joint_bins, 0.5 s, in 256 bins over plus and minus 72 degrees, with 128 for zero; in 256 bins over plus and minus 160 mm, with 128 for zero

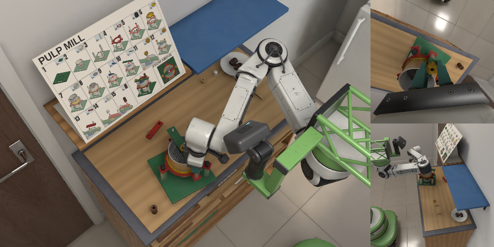R joints 25 103 -87 140 101 -82 82, 635 219 206, 0 0 -100, -53 85 0, 27. Torso joints 402. Base. Camera 259 621 1359, 39 -36 -85, -67 -74 0

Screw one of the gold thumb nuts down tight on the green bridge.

128 135 124 128 130 135 225 0 128 128 128 128
